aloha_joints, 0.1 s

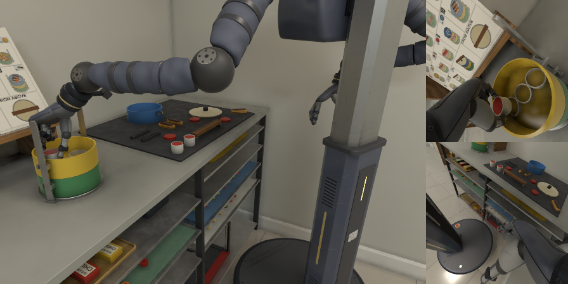R joints -52 30 1 130 49 -63 -34, 118 -200 879, -38 7 -92, 64 74 -21, 96, tips 15 -12 123, 21 106 124, 4 106 125, -13 107 122, -28 104 102. L joints -29 40 44 81 27 -50 2, 244 757 925, -22 26 -94, -78 -63 1, 23, tips 15 -20 124, 15 -73 125, 6 -44 65, -10 -41 57, -22 -41 52. Torso joints 867. Base. Camera -576 800 1253, 77 -51 -39, -55 -84 0
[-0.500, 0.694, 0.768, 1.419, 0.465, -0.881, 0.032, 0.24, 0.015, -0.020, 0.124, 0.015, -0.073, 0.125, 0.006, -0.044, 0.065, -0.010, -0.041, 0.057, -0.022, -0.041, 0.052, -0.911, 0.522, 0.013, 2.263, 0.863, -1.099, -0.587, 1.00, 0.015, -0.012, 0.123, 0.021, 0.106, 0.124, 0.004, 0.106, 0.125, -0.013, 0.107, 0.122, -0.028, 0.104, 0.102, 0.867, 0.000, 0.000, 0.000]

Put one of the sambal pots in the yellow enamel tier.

[-0.487, 0.684, 0.752, 1.399, 0.449, -0.855, 0.032, 0.09, 0.016, -0.027, 0.123, 0.016, -0.066, 0.124, 0.006, -0.045, 0.065, -0.010, -0.041, 0.057, -0.021, -0.040, 0.052, -0.911, 0.522, 0.013, 2.263, 0.863, -1.099, -0.588, 1.00, 0.015, -0.012, 0.123, 0.021, 0.106, 0.124, 0.004, 0.106, 0.125, -0.013, 0.107, 0.122, -0.028, 0.104, 0.102, 0.867, 0.000, 0.000, 0.000]
